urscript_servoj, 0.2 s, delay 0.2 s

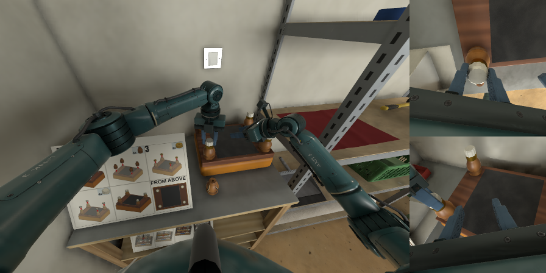R joints 37 34 -27 103 -121 64 -10, 577 -138 212, 59 57 -57, 70 -72 0, 52. L joints 85 1 -80 57 80 -95 -135, 547 -19 187, 0 0 -100, -17 -99 0, 34. Torso joints 424. Base. Head 0 39. Camera 115 0 563, 78 0 -63, 0 -100 0
servoj([0.6481, 0.5981, -0.4749, 1.7976, -2.1108, 1.1142, -0.1690]) # right
rq_move(136) # right
servoj([1.4761, 0.0147, -1.4033, 0.9889, 1.3974, -1.6591, -2.3523]) # left
rq_move(176) # left
set_torso([0.424])
set_base([0.000, 0.000, 0.0000])
set_head([0.0009, 0.6806])

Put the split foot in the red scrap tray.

servoj([1.4759, 0.0098, -1.4041, 0.9811, 1.4016, -1.6617, -2.6436]) # left
rq_move(150) # left
set_base([0.000, 0.000, 0.0001])
set_head([0.0034, 0.6800])
